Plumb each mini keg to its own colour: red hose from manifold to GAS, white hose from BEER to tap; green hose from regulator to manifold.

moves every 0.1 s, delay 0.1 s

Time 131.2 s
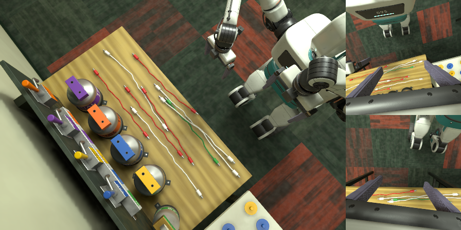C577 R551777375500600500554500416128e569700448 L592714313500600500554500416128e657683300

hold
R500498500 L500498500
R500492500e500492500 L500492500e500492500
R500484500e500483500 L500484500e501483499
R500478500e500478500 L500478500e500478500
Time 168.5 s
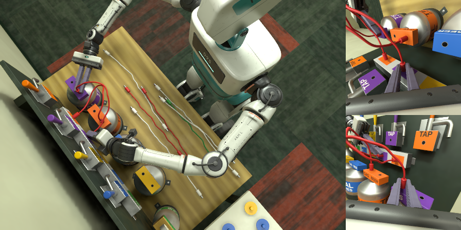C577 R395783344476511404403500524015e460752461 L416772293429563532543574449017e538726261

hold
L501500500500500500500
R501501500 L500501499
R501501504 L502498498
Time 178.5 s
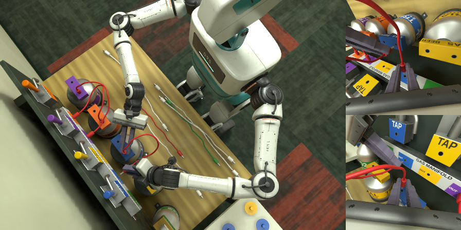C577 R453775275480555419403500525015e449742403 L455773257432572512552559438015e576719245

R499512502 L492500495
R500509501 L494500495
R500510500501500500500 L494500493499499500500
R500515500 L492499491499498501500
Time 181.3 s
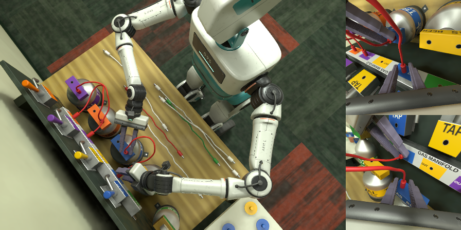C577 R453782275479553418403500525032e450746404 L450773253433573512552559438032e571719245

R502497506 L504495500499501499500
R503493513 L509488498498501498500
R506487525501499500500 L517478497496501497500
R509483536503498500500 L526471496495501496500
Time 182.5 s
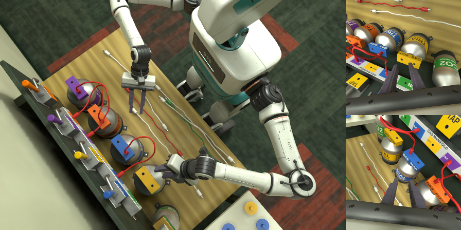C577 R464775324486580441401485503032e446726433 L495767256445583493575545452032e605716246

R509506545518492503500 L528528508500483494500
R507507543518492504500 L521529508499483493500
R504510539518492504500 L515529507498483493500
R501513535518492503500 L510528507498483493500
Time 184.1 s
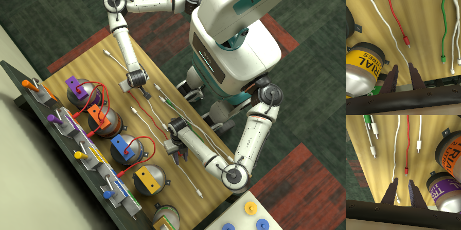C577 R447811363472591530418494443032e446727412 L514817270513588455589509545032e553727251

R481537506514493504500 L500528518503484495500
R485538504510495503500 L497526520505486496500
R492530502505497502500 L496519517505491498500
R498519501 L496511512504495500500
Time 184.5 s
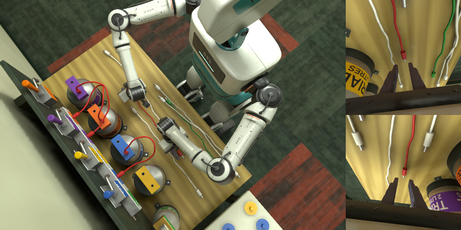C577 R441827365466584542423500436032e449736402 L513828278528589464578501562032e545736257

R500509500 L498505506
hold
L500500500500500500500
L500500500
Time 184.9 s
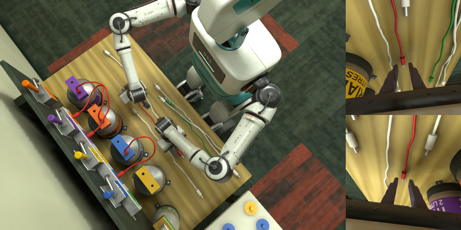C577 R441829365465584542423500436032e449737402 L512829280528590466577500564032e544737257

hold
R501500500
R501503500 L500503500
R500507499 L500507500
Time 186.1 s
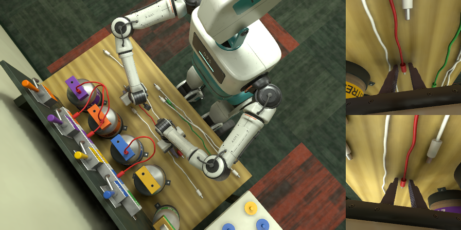C577 R441836365465584542423500436032e450742400 L512837280528590466577500564032e543741259

L500500500
L500500500
hold
hold
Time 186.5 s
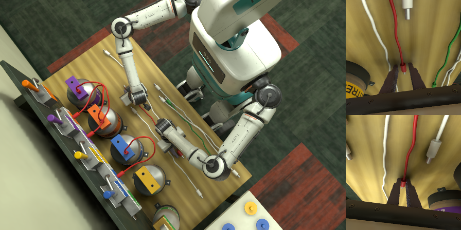C577 R441836365465584542423500436016e450742400 L512837280528590466577500564032e543741259

hold
hold
hold
hold
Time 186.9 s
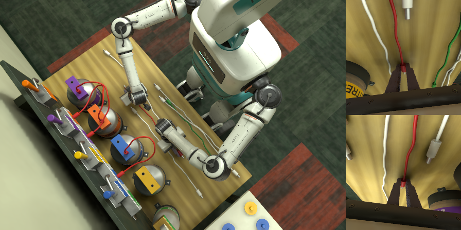C577 R441836365465584542423500436015e450742400 L512837280528590466577500564016e543741259

hold
R501493500 L499493501
R502484498 L499484502500500501500
R504470494499497500500 L499470501502499504500e509479490
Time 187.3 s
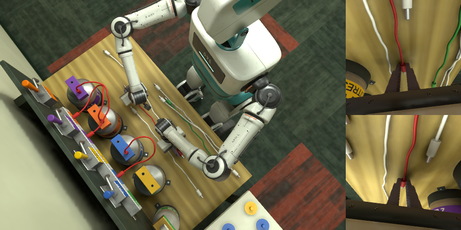C577 R441833365465584542423500436015e450740401 L512833280528590466577500564016e543739258

R507459490497493500500 L501459499504497507500
R510452486495489500500 L504454496506495510500
R512450483494487500500 L506454493508494513500
R513451482494485501500 L507457492509494514500
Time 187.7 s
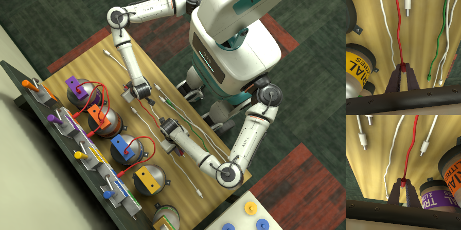C577 R445813359459587529434494425015e447728405 L513814279515596476572507569015e558727249

R513452481493484501500e500467507 L508460491509493515500
R513453481493483501500e500469510 L508462491509493515500
R513454480492483500500e501474512 L507462491509494515500
R512456479492483500500 L506463490508494515500
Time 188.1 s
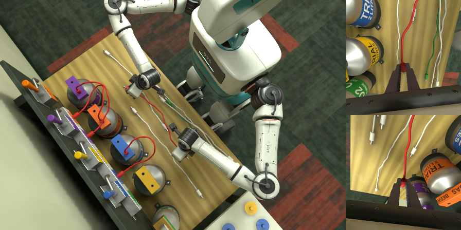C577 R451794351453588510453485413015e447717408 L516799275496599488564512576015e579722244

R511457478492483501500 L505465489508493515500
R508460477493483501500 L502467486509493515500
R505463474493483501500 L499469485509494515500
R501466471492483501500 L496471483509494515500
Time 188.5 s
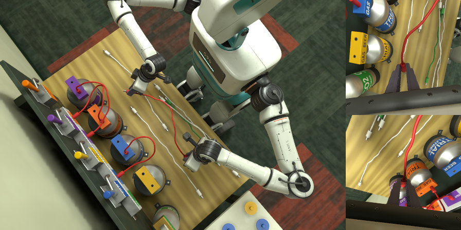C577 R455774340453587485480473406015e448707414 L518782269470595501551515585015e610723247

R498470469491483500500 L494474481509493515500
R494473467491483500500 L491477479509493515500
R490477465492483501500 L488480477508494515500
R487481462492483501500 L486482475508494515500
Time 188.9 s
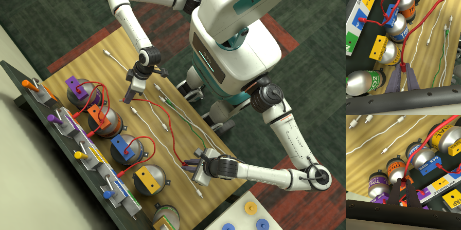C577 R453762325460584463505461408015e448706419 L514771260449585509539514591015e623725252

R485483460492482501500 L484484474509493516500
R484485459491482501500 L482486473509493516500
R484488459491483501500 L481488473508493516500
R484493458491483501500 L479490474508493516500
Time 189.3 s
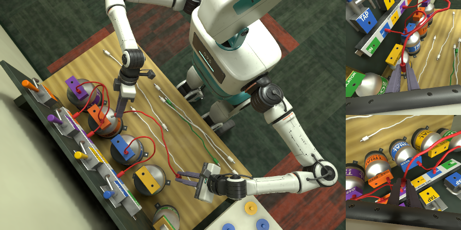C577 R446755307472577443529451418015e447710418 L506764248429569513527509596015e628726254

R486500458492483501500 L476494476508494515500
R490515460492484501500 L470506483508494514500
R494529462493486501500e499524484 L464516491508494514500
R496537466495490501500 L463524498505495510500
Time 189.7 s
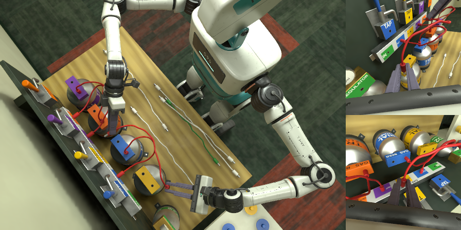C577 R441760289486570430548443433015e447719412 L493766240414550514517502599015e623727252

R497536470497494500500 L466527503503497506500
R497527477 L474522505
R497516485 L483514504e483499493
R499507493 L492506503500500500500
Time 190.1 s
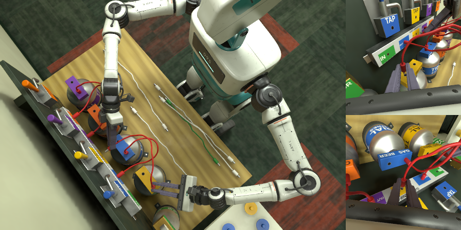C577 R440772279490568428551441438015e448726403 L482776241412545513514500599015e613728248

hold
hold
hold
hold
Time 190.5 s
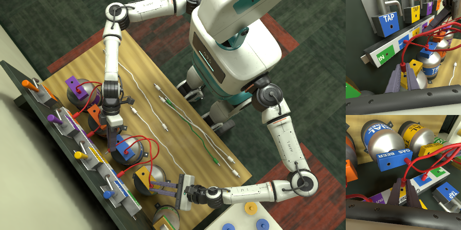C577 R440772279490568428551441437015e448726403 L481776242411545512514500599015e613728247

hold
R496500496 L500504499
R493500493499500501500 L501509499500500501500
R493500493 L500510499
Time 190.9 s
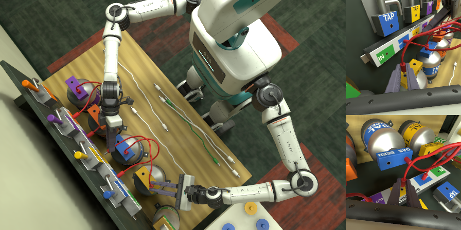C577 R438772277490568427551441438015e448727401 L481778241411544513514500599015e612729247

R494499495 L500508500
R492499495 L500509501501500499500
R489500494500501501500 L501514501501500498500
R483498491499502501500 L503521501501500497500
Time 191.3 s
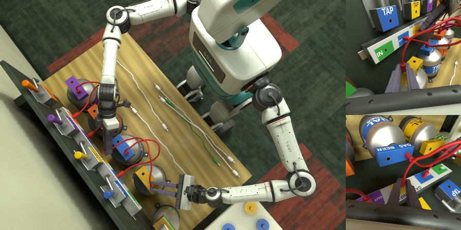C577 R436772275490568427552441438015e449727399 L481781241411544512514500599016e612730247

R476497488498503501500 L504529502501500496500
R475496490498504502500 L506531502501501495500
R471496488496506504500 L506535502502501492500
R474497490496507505500 L506533503502501490500
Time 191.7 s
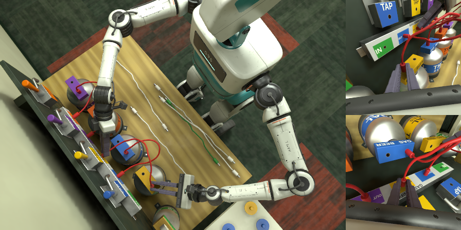C577 R434772273491569428551441437015e451728395 L481784241410542511512500599016e611731247

R473497490495507506500 L505533503502502489500
R473497490494508507500 L505533503502502488500
R475497490 L505531503501502488500
R483498493497504504500 L503522502501502492500
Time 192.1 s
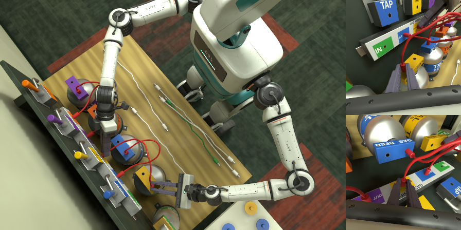C577 R433772273487567427551441437016e450728396 L481784241412546510511500599016e610730247

R492499496499501502500 L502511501501502497500
R498500499500499500500 L501503500501502500500
R502500501501498499500 L500496499501502503500
R503500501501498499500 L499494499
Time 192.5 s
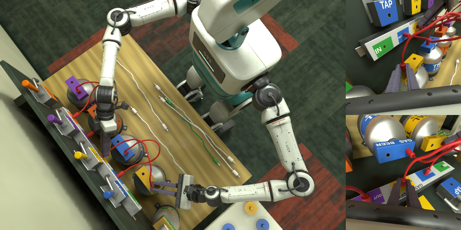C577 R433772273489567427551441438015e450727397 L481784241412545512513500599016e611730247

hold
hold
R503500501501499499517 L499494499499499502516
hold
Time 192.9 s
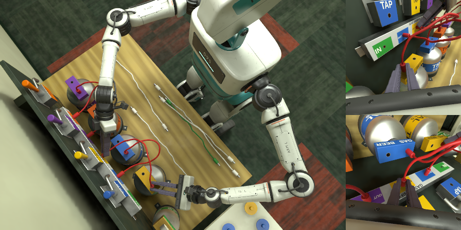C577 R433772273489568427552441438015e450727397 L481784241412545513514499599016e611731247

hold
hold
R500501501 L501502501
R500497504 L506499500
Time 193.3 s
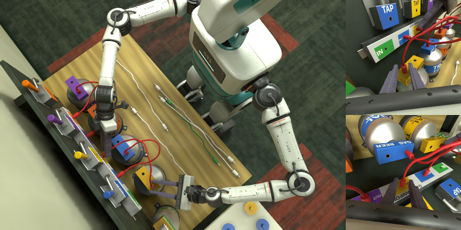C577 R434772274490568428552441438032e450727397 L481782241411543512513500599032e612730247

R502491510 L514494499
R503481518500501500500 L527489497500501499500
R503472524501502500500 L538486496499501497500
R503465528502504500500 L546487496496503493500
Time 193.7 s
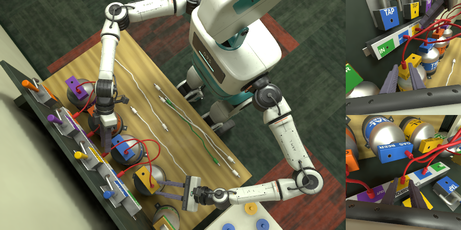C577 R435766279489568428551441437032e448725402 L490779240411544512514500599032e618729249

R505463530503506500500 L550492495494504489500e534497519
R511471533505510499500e500474520 L548497495493505486500e527500517
R518481535507513499500e503470516 L545501495492505484500e519501513
R523492535508514500500e504473511 L541503495492505483500e512500509
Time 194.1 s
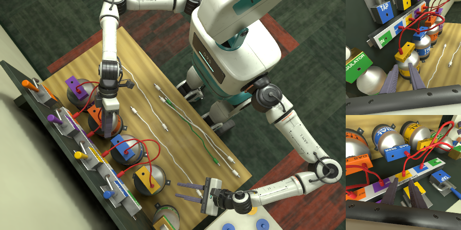C577 R440751295479573435541446426032e447711414 L513775238423562512521508597032e634727259

R526503534509515499500e504481504 L539505496492505483500
R528509532508516499500e504485498 L537505496492506483500
R529513531508516499500e505485493 L537505495492506483500
R529516530508516500500 L537504495492505484500
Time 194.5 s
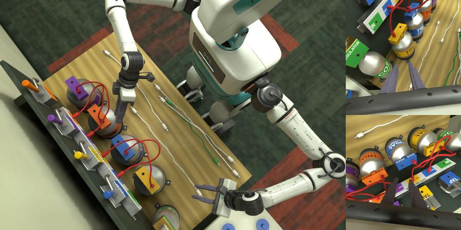C577 R452754310466580450521455413032e449704414 L530777236442581508532513594032e638727262

R529518529509516500500 L537504496492505484500
R528521528509516499500 L537504497492505484500
R526524527508516499500 L536505497492506483500
R524527526508515499500 L534508499492506483500
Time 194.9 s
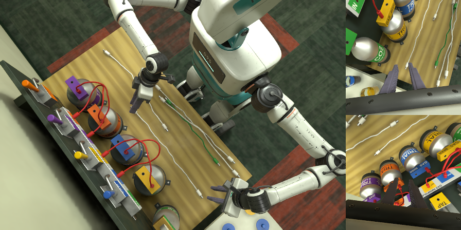C577 R464763323456585470499466406032e452700406 L547779234464593501542515589032e640726263

R522529525508515499500 L532511502492505484500
R521532523508516499500 L531515505492505484500
R520535522508516499491 L529519507492505484500e502500501
R518538520508516499500 L526522510492505484500e500502499
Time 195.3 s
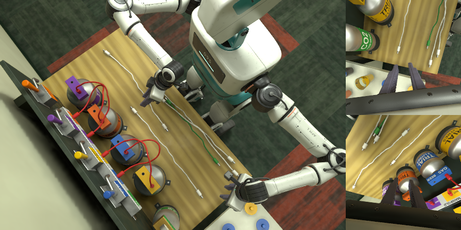C577 R473777333452587491476477406032e455703393 L560786236487599491553515584032e641725265

R517541519508516500500 L524525513492505484500
R516543518508515500500e510520471 L523529516492505484500
R516543518507515499500 L521532519492505484500
R516544518507516499500 L519534520492505484500
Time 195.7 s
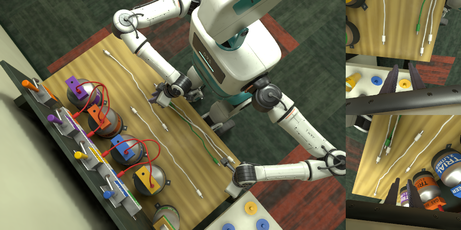C577 R480795341453587513454488412023e459712381 L571798243510597478562511577032e639725262

R516545517507515499500 L518535521492505484500
R515545516507514499500 L518538522492505484500
R514545515507513500500 L518540521493505485500
R512543512505511500500 L515541517494504487500
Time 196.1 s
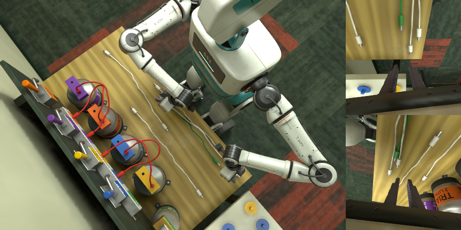C577 R486813348457585531437496422023e463723374 L578813252528590467569505572032e629727255

R509539508503508499500 L511539513495503490500
R504529504 L506530508
R501517502500501500500 L502519502
R501508500 L500509500500500500500
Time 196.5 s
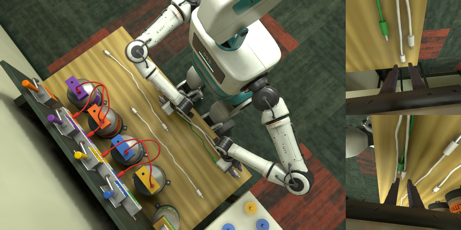C577 R489828351461584539430500429023e467737370 L582828256538584460572501569032e614738249

hold
hold
hold
hold
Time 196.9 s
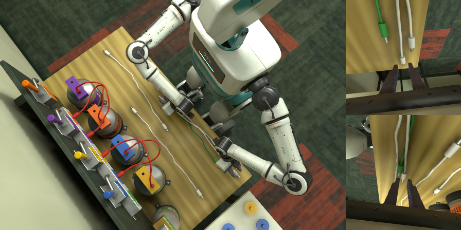C577 R489829351461584538430500429023e467737370 L582829256538584460572501569032e614738249

R499505499 L500502500
R499510499 L500504500
R500512499 L500508501
R499511498 L500511501
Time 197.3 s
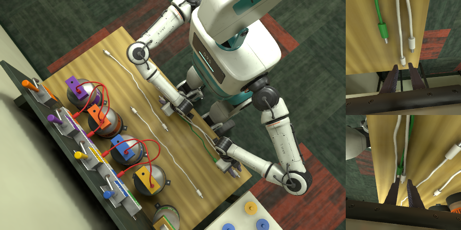C577 R489832351461584538430500429023e467738370 L582830256537584460572501569032e613739249

R494507494 L500512500
R491504490 L500512500
R494506492 L500509500
R499509496 L500506500501500500500e496499499
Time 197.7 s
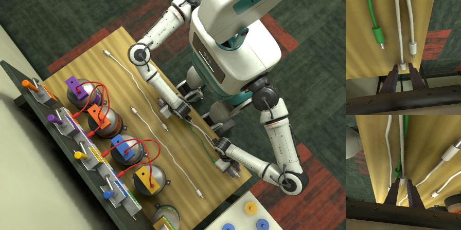C577 R486834348460583539430500429023e468740369 L582836256538584460572501569032e611741248

hold
hold
hold
R502508498498500499477 L500500500500500500468
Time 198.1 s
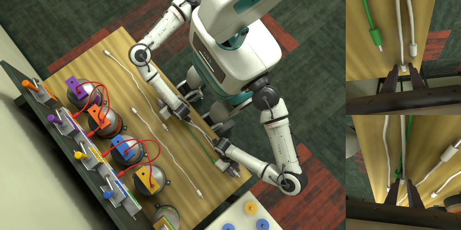C577 R486834348460583540430501429023e469740369 L582837257537584461572500569032e610741248

hold
hold
hold
hold
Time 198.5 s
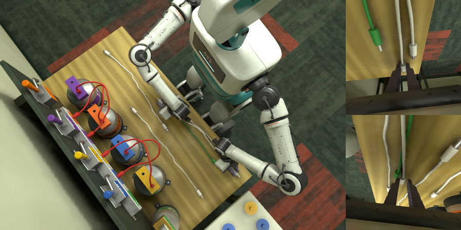C577 R485835348460582540430501429016e469741369 L582837257537584461572500569016e610741248

hold
hold
hold
R501500497
